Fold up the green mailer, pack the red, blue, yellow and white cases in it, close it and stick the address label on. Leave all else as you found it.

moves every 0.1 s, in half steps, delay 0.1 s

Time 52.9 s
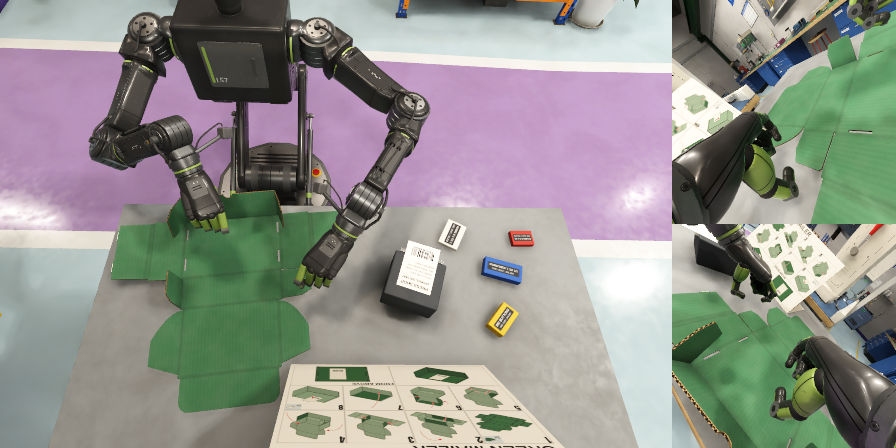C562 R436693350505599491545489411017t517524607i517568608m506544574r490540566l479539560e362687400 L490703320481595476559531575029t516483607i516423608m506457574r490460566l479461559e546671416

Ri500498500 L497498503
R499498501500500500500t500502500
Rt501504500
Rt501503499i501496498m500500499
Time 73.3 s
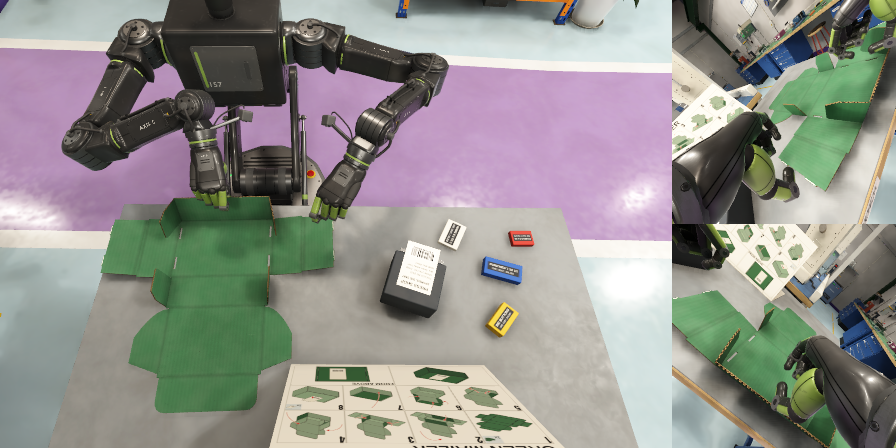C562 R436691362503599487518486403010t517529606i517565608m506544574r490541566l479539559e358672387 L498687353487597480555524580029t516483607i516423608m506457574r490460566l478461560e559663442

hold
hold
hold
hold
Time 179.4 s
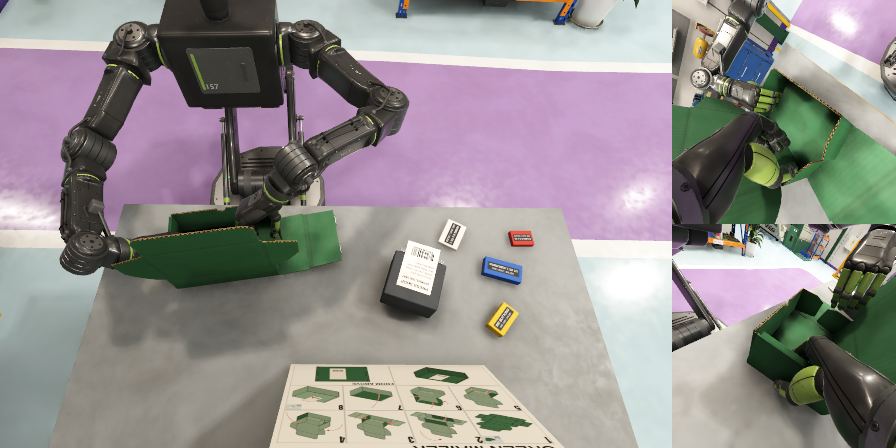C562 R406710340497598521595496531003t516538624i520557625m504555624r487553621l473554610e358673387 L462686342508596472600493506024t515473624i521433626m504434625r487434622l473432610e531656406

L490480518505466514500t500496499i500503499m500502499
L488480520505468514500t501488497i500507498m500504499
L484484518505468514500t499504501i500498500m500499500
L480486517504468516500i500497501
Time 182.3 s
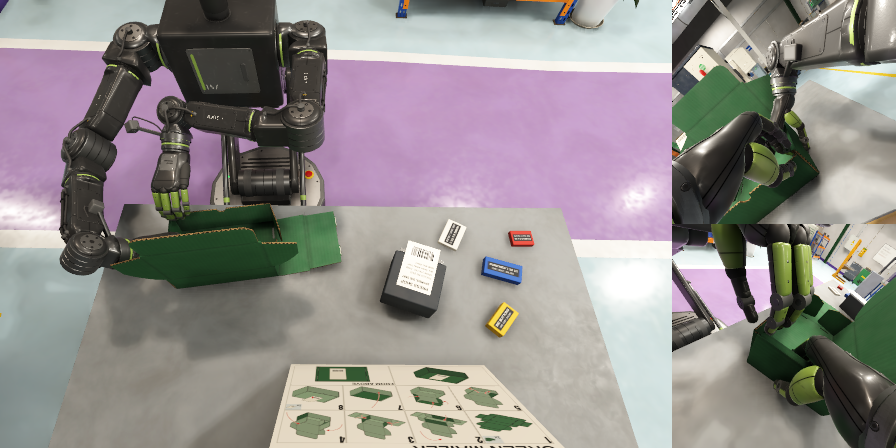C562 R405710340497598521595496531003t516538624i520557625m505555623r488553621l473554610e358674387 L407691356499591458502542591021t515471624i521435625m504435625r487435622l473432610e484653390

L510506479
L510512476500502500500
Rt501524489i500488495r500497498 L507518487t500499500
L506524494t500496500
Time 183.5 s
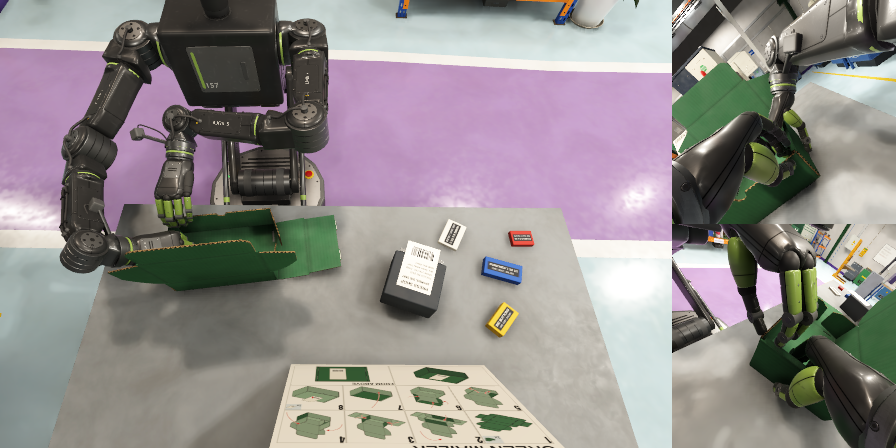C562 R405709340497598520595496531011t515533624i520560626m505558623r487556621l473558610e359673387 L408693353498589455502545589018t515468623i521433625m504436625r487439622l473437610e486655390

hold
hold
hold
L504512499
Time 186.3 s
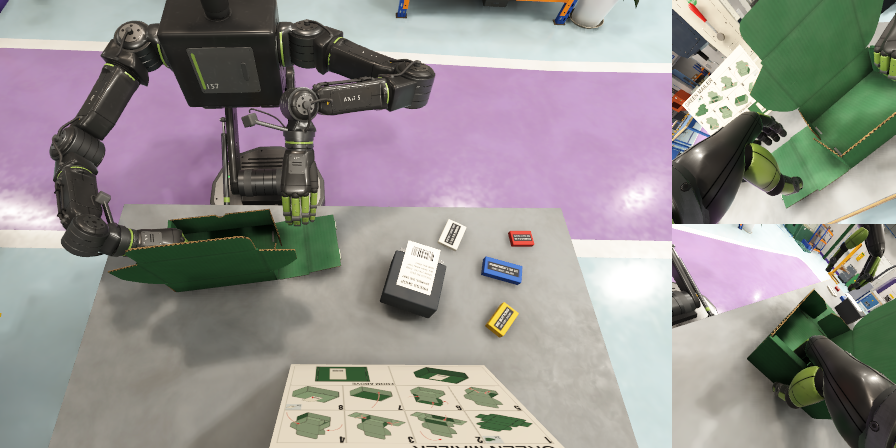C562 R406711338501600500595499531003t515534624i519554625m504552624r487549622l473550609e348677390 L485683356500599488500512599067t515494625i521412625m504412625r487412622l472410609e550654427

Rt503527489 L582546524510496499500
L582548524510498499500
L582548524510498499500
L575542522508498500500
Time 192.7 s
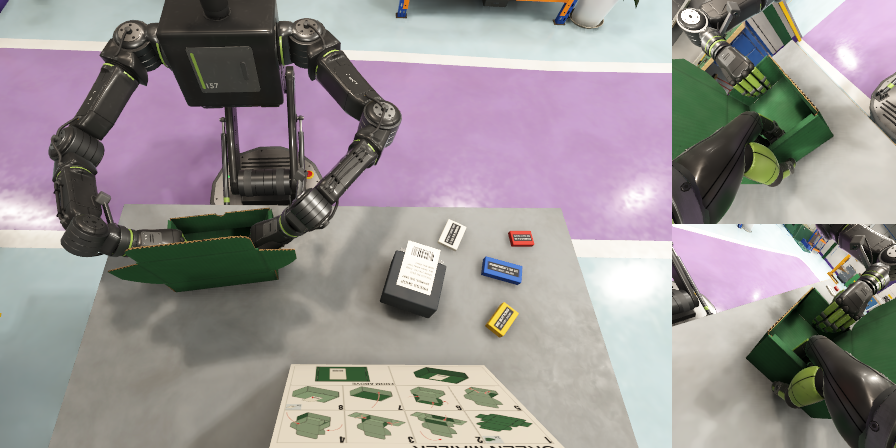C562 R406711338501600500595499531003t517534624i522553626m504552624r488549621l473550609e348677390 L465707341500600500600500505021t517467623i521431626m504431625r487433621l473435609e526666402

L507498499500512500500t499484494i500518495
Ri498482492m500494497 L507498499500504500500t499483493
Lt498482493i500520494m500507498r500502500
Ri497481491
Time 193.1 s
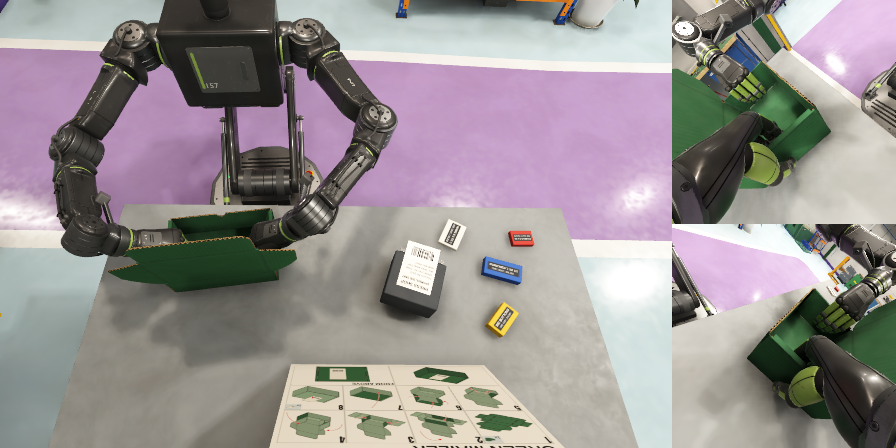C562 R406711338501600500595499531003t517534624i522554626m504552624r488549621l473550609e348677390 L465707341500600500600500498020t518466623i520430626m504432625r487434621l473435609e525666401

Ri495479490
Lr500502500
Ri497481491
Ri499483492m501494496 L506498500
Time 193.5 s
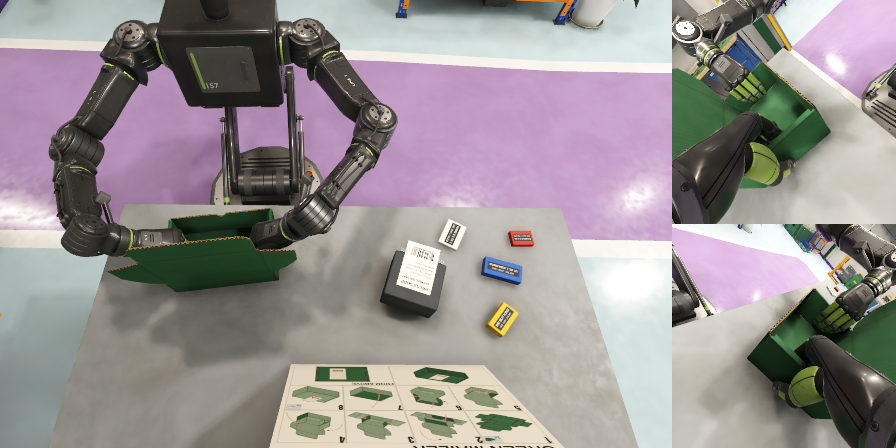C562 R406711338501600500595499531003t516534624i520553626m504552624r488549622l473550609e348677390 L465706341499600500600501498019t517466623i520431626m504432625r487435621l473435609e525666401

Lt497482493r500503499
Ri495479490
Rt496529487i491478488m500497498
hold
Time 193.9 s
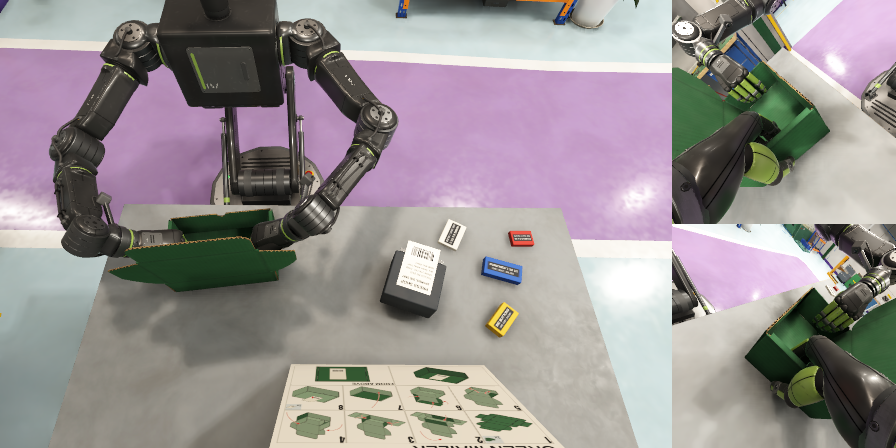C562 R407711338501600500595499531003t519534624i526553626m504550623r488548621l473550609e348677390 L466707341500600500600500498015t517464622i520433625m504434624r487437621l473435609e525666402

Rt499528488i497480491m501495498 Lt497482493i501519494m501506498l500502500
hold
R496514499i499482492
Rt501528488i500483493m500495498 Lt497482493m500505499l500502500
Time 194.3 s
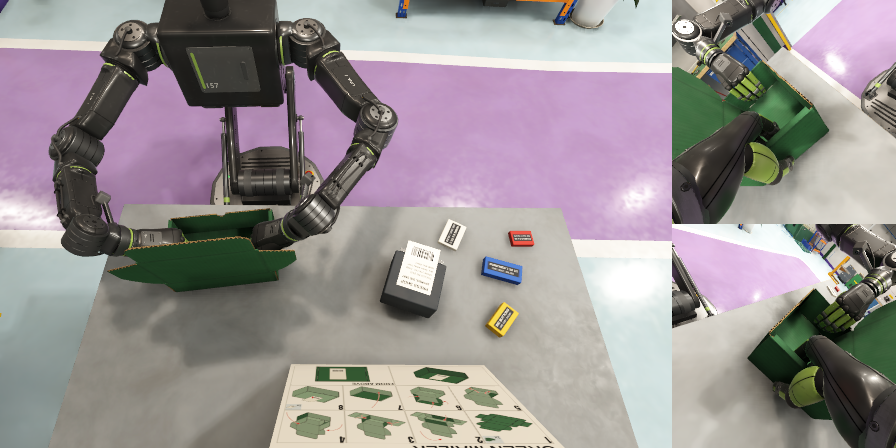C562 R406711338501600500595499531003t515534624i519553626m505552624r488549621l473550609e348677390 L466707341500600500600500498011t516463622i521436625m504437623r487438620l473436609e525666402

Rt502528488i502485494 L499496501
Ri503487495
Ri502485493 Lt499483493i499513495m500503499l500502500
Rt500525490
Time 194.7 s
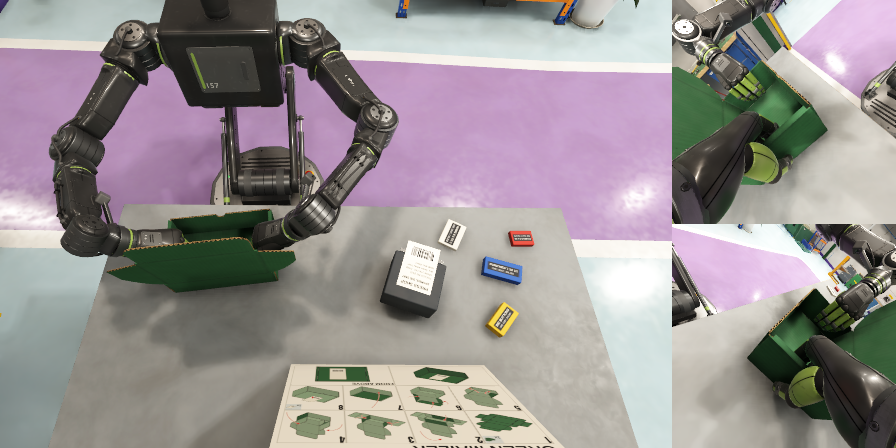C562 R406711338501600500595499531003t516534624i520553626m505552624r488549621l473550609e348677390 L466707341500600500600500498005t515460622i521440624m504441623r487438620l473439609e525666402

R496508501t500512496i500493497m500498499r500499500
R494500503t499500500i499500500m500501500r500501500
R497496503t499497500i499502500m500503500r500503500l500503500 Lt500483493i499514495m500503499l500501500
R497496503t500496500i499504500m500505500r500505500l499505500
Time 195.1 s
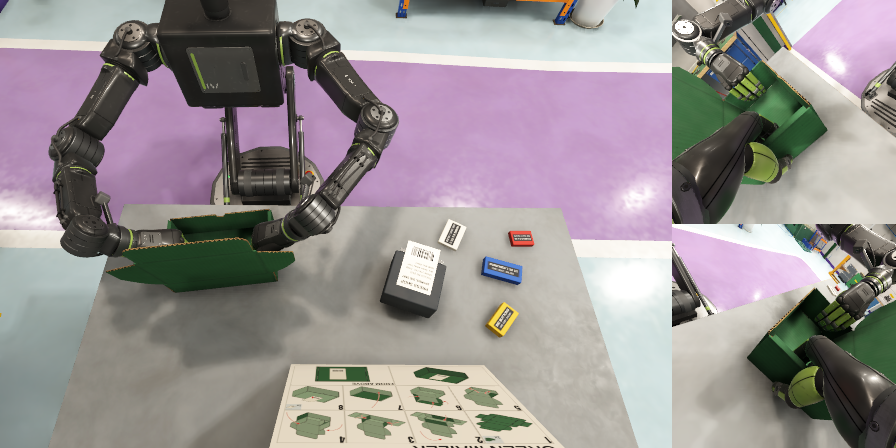C562 R406711338500600500595500531007t516532624i520555626m505553624r488550622l473551609e348677390 L466707341500600500600500498004t515460622i521440624m504441623r487438620l473440609e525666402

Rt499489499i499516499m500514500r500516500l499516501
R500496503t499487500i500518499m500515501r500521501l500518501 Li500515495m500505499
R500494503t499494500i501512500m499512501r500515500l500514500
Ri501503500l501508499
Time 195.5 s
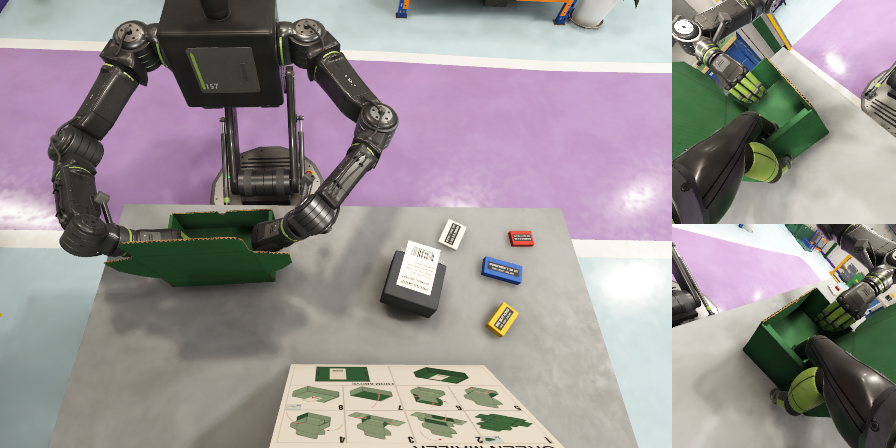C562 R406711338500600500595500531033t515521624i520571625m505567625r488568622l472568610e348676390 L466706341500600500600500498004t514460622i521441624m504441624r487438620l473441609e525666402

R499494501 Lt501481492i499515494m500506497l500502500
R500490500t500501500
R501482501
R501472504
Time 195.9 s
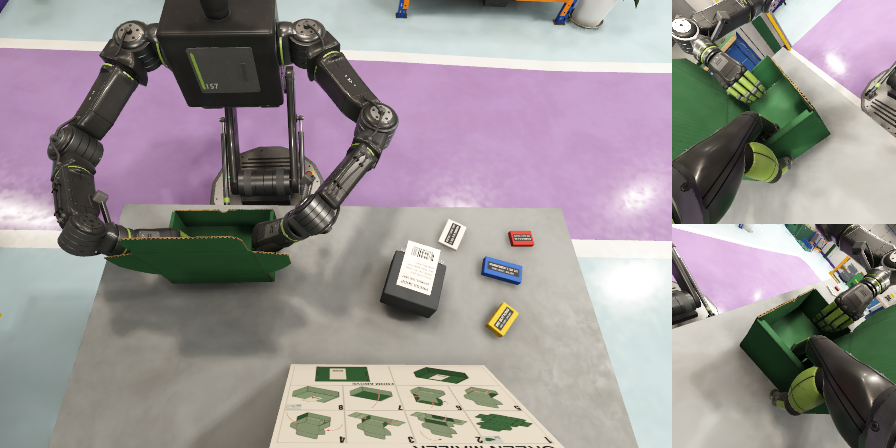C562 R406709338500600500595500531034t515522624i520571625m504571625r487571622l473573609e348676390 L466706341500600500600500498004t514461622i522442625m504442623r487438620l473442609e525666402

R500444506
R503412509499502499500t500502500i501499500m500498500r500497500l500497500
R508410509494512497500t500505500i501496500m500495500r500495500l500495500
R511434509487524496500i500496500r500495500l500495500
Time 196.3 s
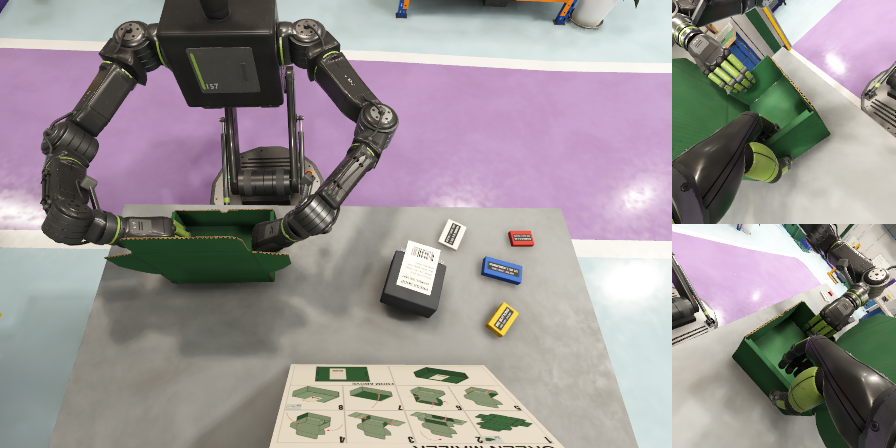C562 R407693339501600498596500528030t515524624i521570625m504569625r487568622l473570609e347669389 L466706341500600500600500498004t514461622i522442625m504442623r487438620l473442609e525666402

R513458504483532494500t500504500i500496500m500496500e460490514
R514470503483534494500t499500500i500501500m500499500e460494516 Lt502481492m501507497
R517476506486534491500t500508498i500496499m500498499e469502514
R521480510489534491500t500501500i499500500m500499500e474510514
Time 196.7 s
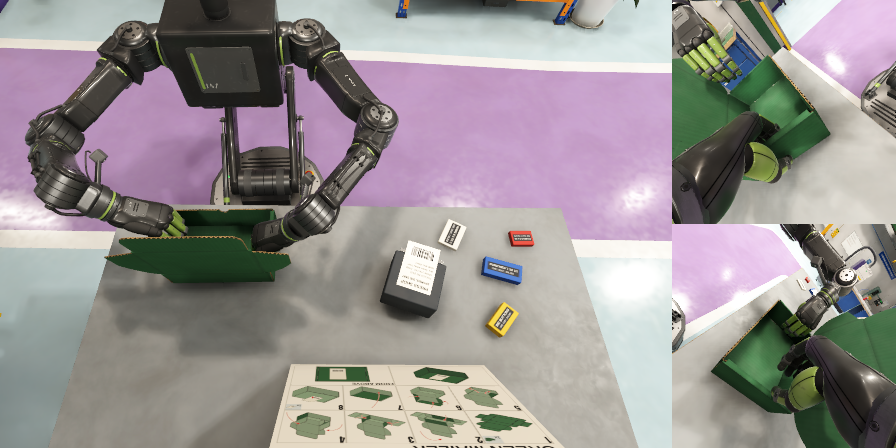C562 R410686339503599486600498506024t515527624i521568625m504565625r487565622l473568609e341668392 L466706341500600500600500498004t514461622i522442625m504442623r487438620l473442609e525666402

R524484513493534490500t501510497i500495499m500497499e480510511
R527488519499534487500t500497501i500502501m500500501e479508512
R527494522503534486500t500503500i500499500m500499500
R528494523504534485500t499495502i500501501m500502501
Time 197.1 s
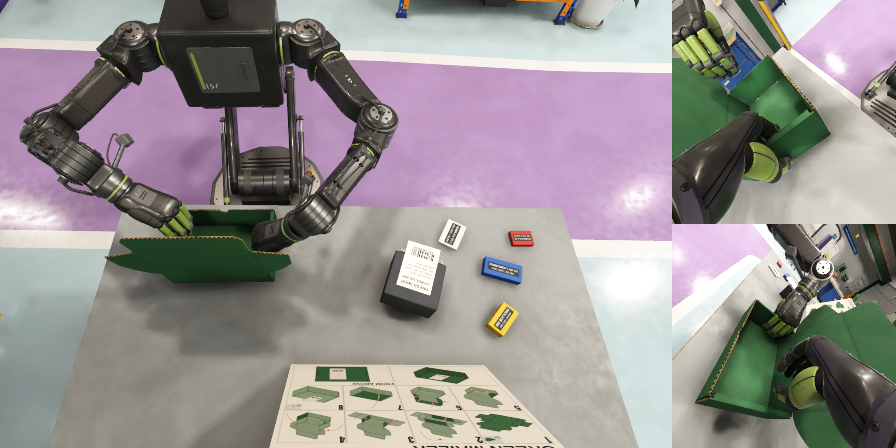C562 R415684341506598481597490480017t515532623i521565625m504564625r487565622l473568609e335669394 L466707341500600500600500498004t514461622i522442624m505442623r487438620l473442609e525666402

R529496524504534485500i500499500m500501500
R529496524504534485500 Lt503481493
R529496524506534483500
R529498524507532485500
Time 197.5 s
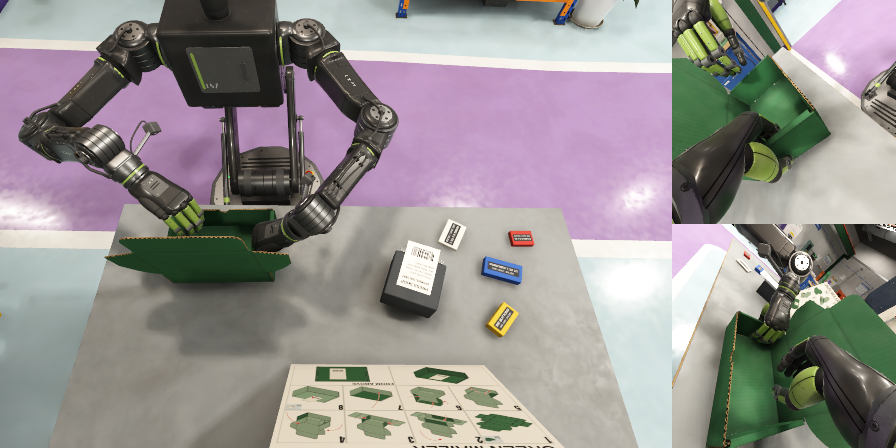C562 R422683346513598482587480455020t515529624i521565625m504565625r487565622l473568609e333671396 L466706341500600500600500498004t515461623i522442625m505442623r487438620l473442609e525666402

R532498524504532485500 Li498515494m500508496
R538500527503534486500
R546506530500536489500
R556510532494536491500
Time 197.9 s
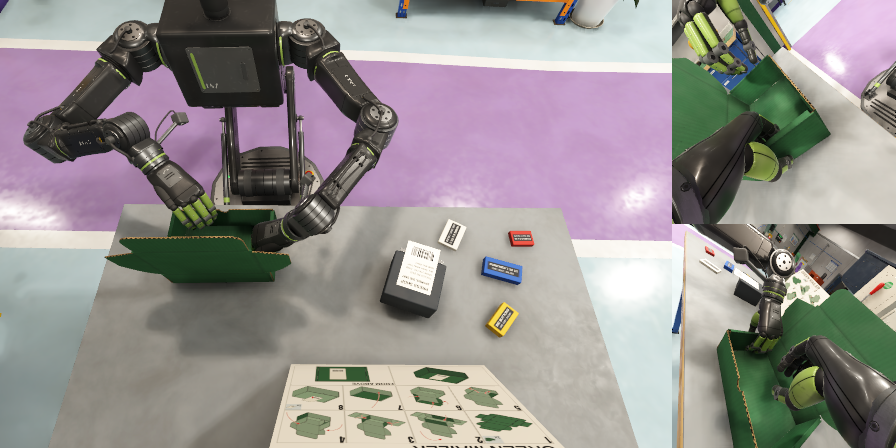C562 R431684352518596479567473431021t515529625i521565625m504565625r487565622l473568609e337673394 L466706341500600500600500498004t515461623i521442625m505442623r487438620l473442609e525666402

R562512532492536491500
R563512533490536493500
R565512535492536494500
R563514533492534494500
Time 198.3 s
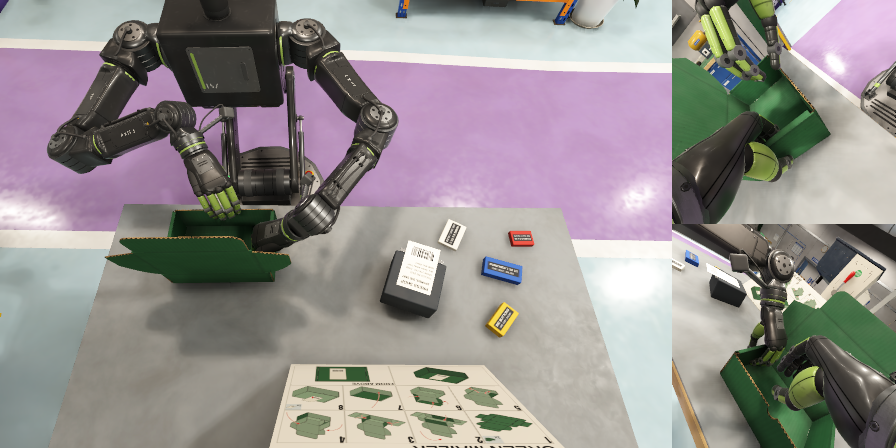C562 R444687358517594469548465420021t515529625i521565625m504565625r487565622l473568609e348675390 L466706341500600500600500498004t515461623i521442625m504442623r487438620l473442609e525666402

R566524528492532494500
R569536522492528494500e599514493
R549528513494516497500
R518510507499506499500 Lt504480492m500509496l500501500
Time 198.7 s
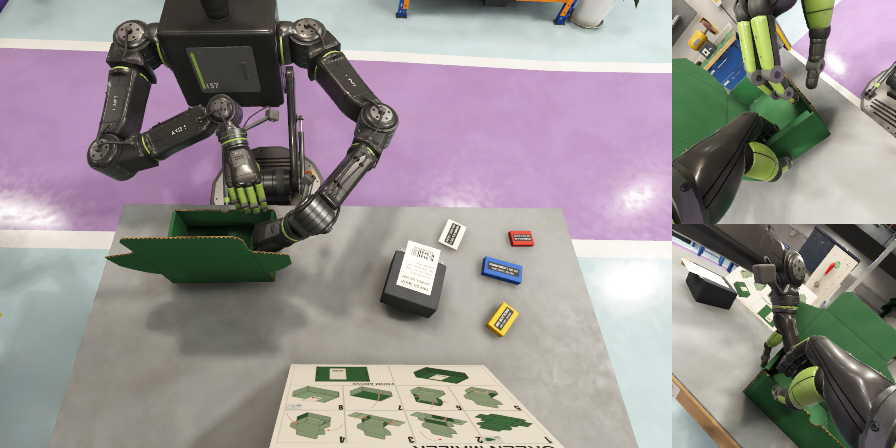C562 R458693363513591460528458414021t515529625i521565625m504565625r487565622l473568609e370678386 L466706341500600500600500498004t515461623i521442625m504442623r487438620l473442609e525666402

hold
hold
hold
hold
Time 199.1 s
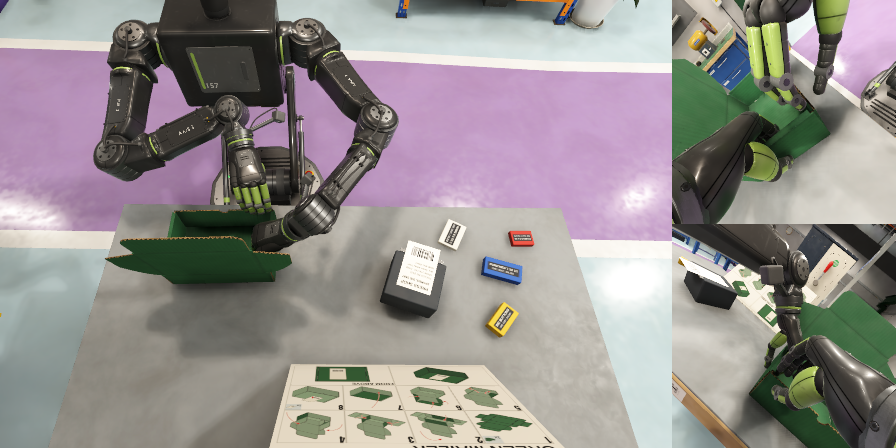C562 R459693363513591460526458413021t515529625i521565625m504565625r487565622l473568609e374679386 L466706341500600500600500498004t515461623i520442625m504442624r487438620l473443609e525666402

R497498500
hold
R497498500
hold
Li500514495m501509495
hold
R499498496500504500500
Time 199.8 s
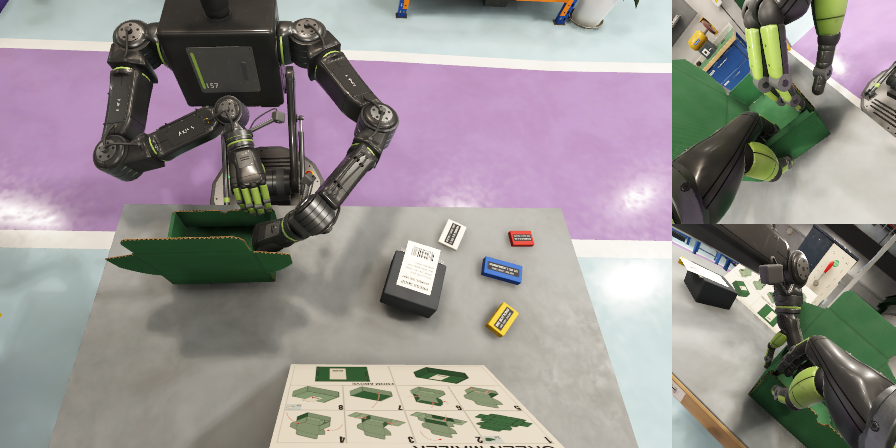C562 R459693363513591460527458413021t515529625i521565625m504565625r487565622l473568609e374679386 L466706341500600500600500498004t515461623i521442625m505442623r487438620l473443609e525666402

R506504477500512500500
R510510468500518500500
R507516479
R500520494
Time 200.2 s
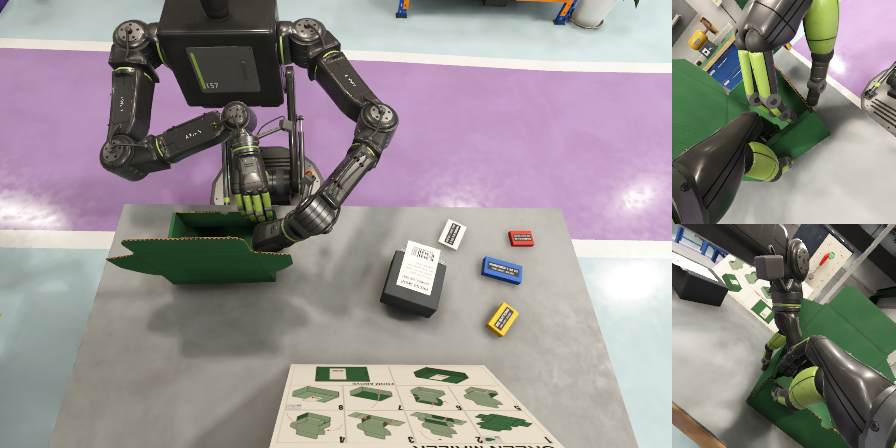C562 R461694358509591459519458411023t514527625i521564625m504565625r487565622l473568609e377679386 L466707341500600500600500498004t515461623i522442625m505442623r487438620l473443609e525666402

R497530500t501503499
R497538497t501504499i500500501 Lt502487495i499510496m500506496
Lt501497499i500502499m500501499
Rt501504499i500501501r500496500l500495500 Lt500501500i500498500m500498500r500498500l500498500
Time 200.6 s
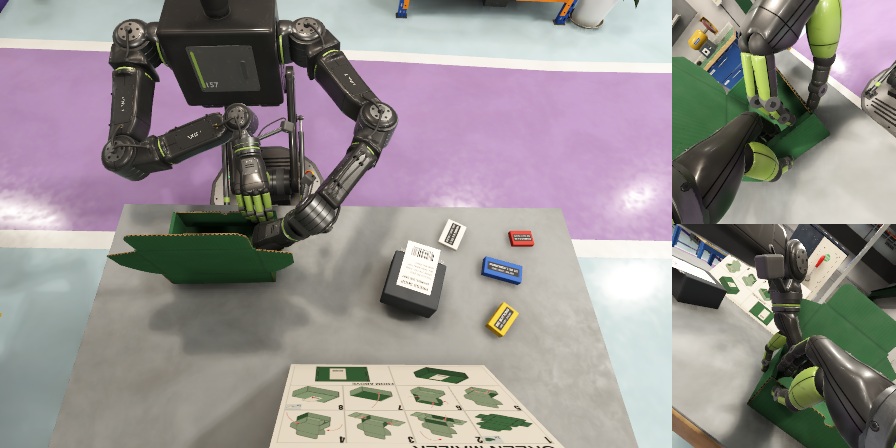C562 R461695358511589456518455413022t515528624i521566625m504565625r487565622l473568609e377681387 L466706341500600499600500498005t514463624i522442625m505443623r487438620l473443609e525666402

R497534494t501508498i500498499m500498499 Lt501501500r500501500
Lr500503500
Ri500497500 Lm500501500
Lt501498499m500502500
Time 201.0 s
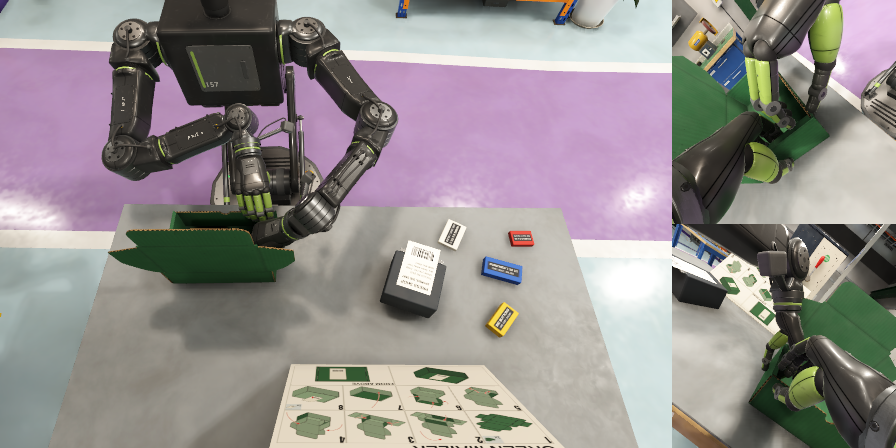C562 R461696359511589456518454413019t515532623i521569624m504563624r488561622l473563609e377681387 L466706342500600500600500498009t514465624i522440625m505441623r487441620l473441609e525666402

hold
R496522493 Lt501497499
R496494499
R496474501e509474494 Lt501497499
R499474504r500499500 Lt501497499
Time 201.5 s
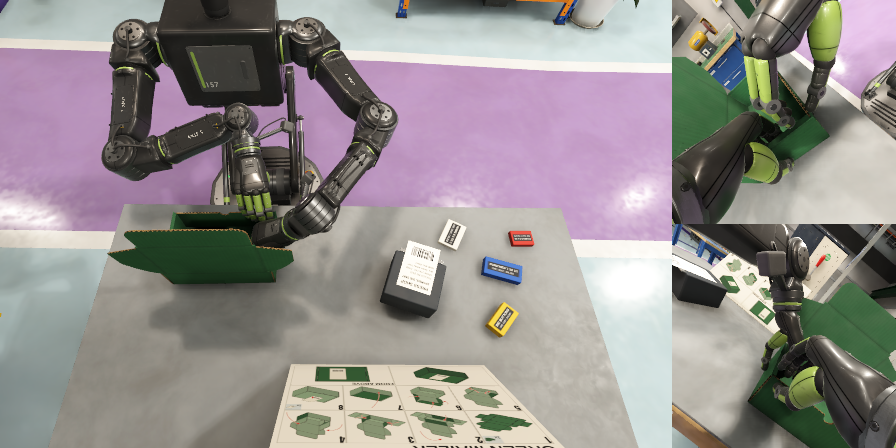C562 R460695359510590457518456412017t515533623i521567625m504563624r488561622l473563609e378680387 L466706341500600500600500498008t515464623i522440625m505442623r487441620l473441609e525666402

R497484506t499494502m500502501r500504500l500505500
Rt499493502i500500501
Lm500502500
hold
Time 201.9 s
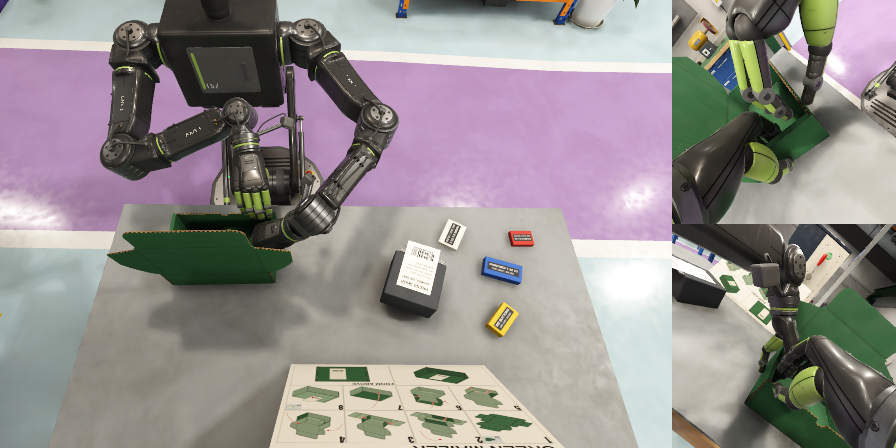C562 R460692359509591459519458411019t515531624i521565625m504564625r487564622l473566609e378677386 L466706341500600500600500498008t515464623i522440625m505441624r487441620l473441609e525666402

Lt500497500
hold
L496498501m500503499
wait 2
R482490504 L499504496500516500500t500498499i500499500m500502499r500499500l500499500
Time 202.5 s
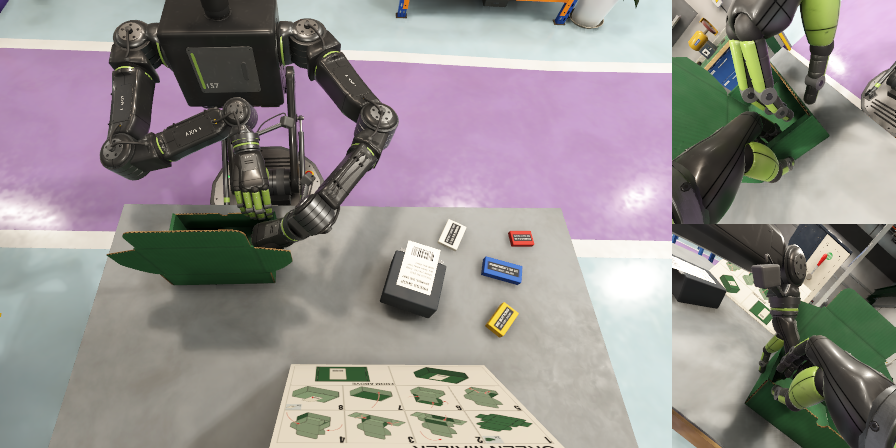C562 R460692359509591459519458411021t515529624i521565626m504565625r487565622l473568609e378677386 L466706341500600500600500498008t515464624i522440625m505442624r487441620l473441609e525666402

R465480504 L497508489500528500500t500514500i500487500m500491499r500486501l500488501
R458476502 L493506493500520500500t500518500i500487500m499488499r500486501l498484500
R459476504t500495500i500505500m500505500r500505500l500505500 L494498500t500517500i499490500m499483501r500489501l499487500
R460478505501500501500t500484500i500515500m500516500r500515500l500515500 L497490503t500507500m499491502l500493499
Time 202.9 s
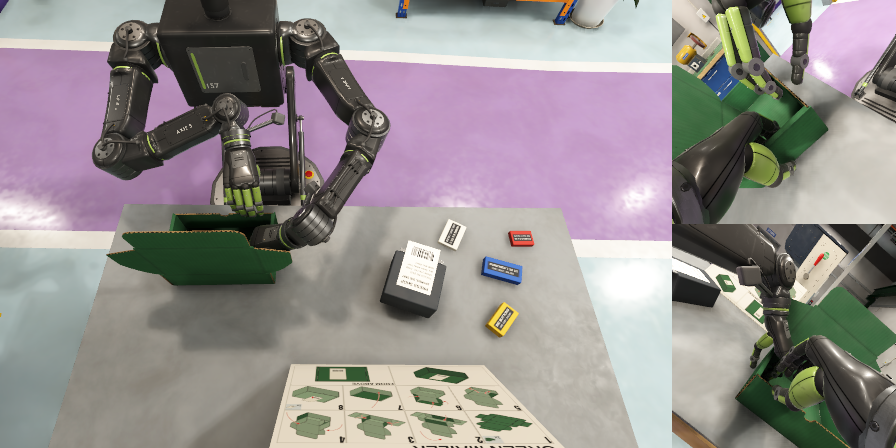C562 R455689359509591459519458411021t515529624i521565626m504565625r487565622l473568609e373677386 L465708339499600500599501485027t515474624i522430625m505435623r487430621l472431610e520667399

R460480502503500503500r500514500 L496482501t500501500r500498500
R456484498506498503500 L494474503i500499500e496482496
R453488495510496502500 L496460501e497472497
R455490497511494503500 L496432501
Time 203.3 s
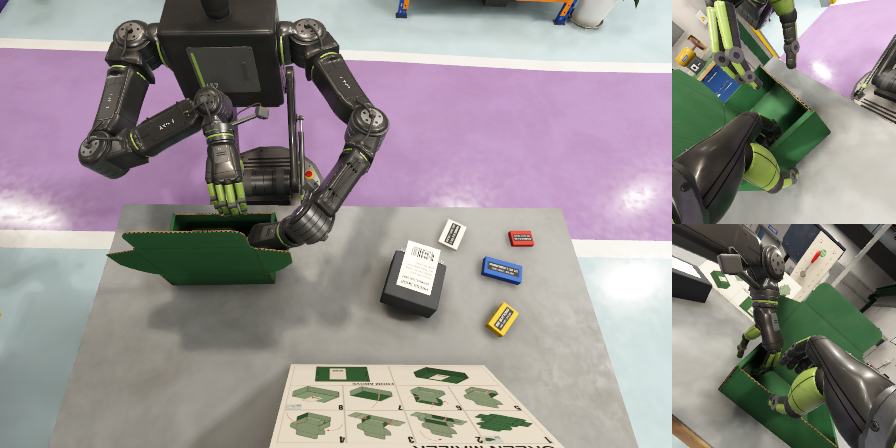C562 R445685359508592462520461410051t515514624i521579626m504580625r487580622l473582609e363675386 L465704339500600500599500484040t515481624i521426625m504426625r487426621l472424609e519663398

R456490498511494503500e456490506 L497408503499498499500t500506500i500494500m500494500r500494500l500493500
R455490497511496503500 L507418510500486500500
R455490497511496503500 L517444517500474500500
R458492497513494504500 L524468522500468500500
